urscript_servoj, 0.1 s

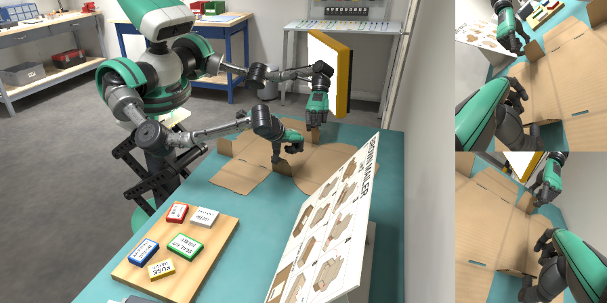R joints 80 25 -45 61 87 -80 -50, 650 -104 64, 5 10 -99, 26 96 11, 29, tips 16 17 107, 16 78 108, 6 44 74, -10 40 66, -21 39 60. L joints 79 22 -39 57 84 -85 -55, 649 115 61, 2 -10 -99, -21 97 -10, 29, tips 15 -17 107, 16 -78 107, 6 -44 75, -10 -40 66, -21 -39 59. Torso joints 188. Base. Camera 972 -897 616, -48 70 -53, 84 54 -5
servoj([1.3895, 0.4385, -0.7921, 1.0688, 1.5263, -1.3929, -0.8780]) # right
rq_move(178) # right
set_thumb([0.016, 0.017, 0.107]) # right
set_index([0.016, 0.078, 0.108]) # right
set_middle([0.006, 0.044, 0.074]) # right
set_ring([-0.010, 0.040, 0.066]) # right
set_little([-0.021, 0.039, 0.060]) # right
servoj([1.3721, 0.3893, -0.6877, 0.9965, 1.4661, -1.4906, -0.9594]) # left
rq_move(178) # left
set_thumb([0.015, -0.017, 0.107]) # left
set_index([0.016, -0.078, 0.107]) # left
set_middle([0.006, -0.044, 0.075]) # left
set_ring([-0.010, -0.040, 0.066]) # left
set_little([-0.021, -0.039, 0.059]) # left
set_torso([0.188])
set_base([0.000, 0.000, 0.0000])

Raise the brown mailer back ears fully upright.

servoj([1.4019, 0.4496, -0.8373, 1.1264, 1.5089, -1.3296, -0.7596]) # right
set_thumb([0.017, 0.017, 0.107]) # right
servoj([1.3557, 0.3944, -0.6886, 1.0699, 1.4344, -1.4401, -0.8486]) # left
rq_move(179) # left
set_thumb([0.016, -0.017, 0.106]) # left
set_torso([0.187])
